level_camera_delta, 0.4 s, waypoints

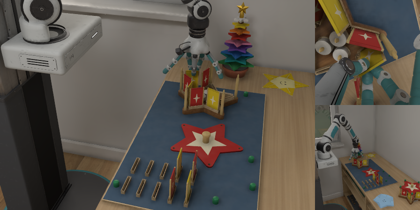R 141 682 1290, -2 100 3, 13 -2 99, 4, tips 0 -8 147, 107 -35 135, 7 8 149, -6 9 147, -101 -33 138. Base. Camera 1561, 0 54 84, 100 0 0

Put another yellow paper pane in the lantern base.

R500508500500494499496t500505497i500500500m497496497r504497497l500500500
